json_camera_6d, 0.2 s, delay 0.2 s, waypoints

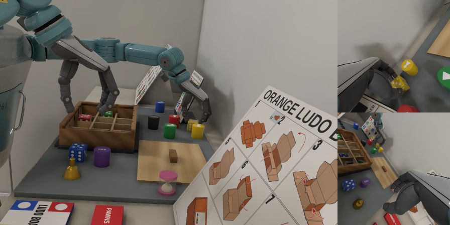R -162 -12 604, -10 96 26, 90 -2 43, 44, tips 15 18 124, 21 76 126, 5 77 126. L 87 25 1063, -10 96 26, -98 -15 15, 31, tips 15 -24 124, 21 -70 125, 4 -70 125. Base. Camera 347, 10 -96 -26
{"right": {"position": [-0.162, -0.012, 0.604], "rotation": [-0.413, -0.279, 0.867, 0.905, -0.017, 0.425], "gripper": 0.044, "thumb": [0.015, 0.018, 0.124], "index": [0.021, 0.076, 0.126], "middle": [0.005, 0.077, 0.126]}, "left": {"position": [0.087, 0.025, 1.063], "rotation": [-0.187, 0.242, -0.952, -0.977, -0.148, 0.154], "gripper": 0.031, "thumb": [0.015, -0.024, 0.124], "index": [0.021, -0.070, 0.125], "middle": [0.004, -0.070, 0.125]}, "base": [0.000, 0.000, 0.000]}

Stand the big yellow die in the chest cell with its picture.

{"right": {"position": [-0.161, -0.013, 0.604], "rotation": [-0.425, -0.280, 0.861, 0.899, -0.020, 0.438], "gripper": 0.044, "thumb": [0.016, 0.018, 0.124], "index": [0.021, 0.076, 0.125], "middle": [0.005, 0.077, 0.126]}, "left": {"position": [0.088, -0.047, 1.039], "rotation": [-0.181, 0.243, -0.953, -0.978, -0.143, 0.149], "gripper": 0.017, "thumb": [0.016, -0.040, 0.120], "index": [0.021, -0.061, 0.123], "middle": [0.004, -0.065, 0.124]}, "base": [0.000, 0.000, 0.000]}
